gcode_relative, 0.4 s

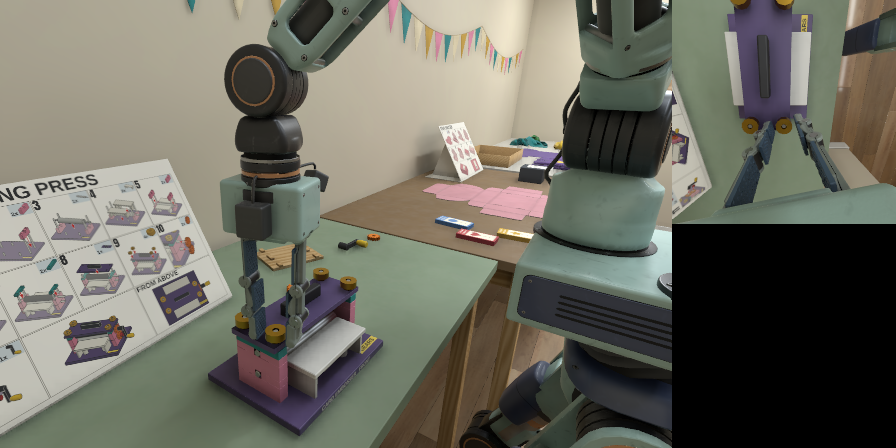R 333 335 928, -1 1 -100, -96 -27 1, 37. Base. Camera 43 638 1203, 53 -79 -33, -83 -56 3

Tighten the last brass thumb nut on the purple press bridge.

G91 G1 X-0.2 Y0.6 Z0.5 A0.2 B-0.6 C47.7 S36.8
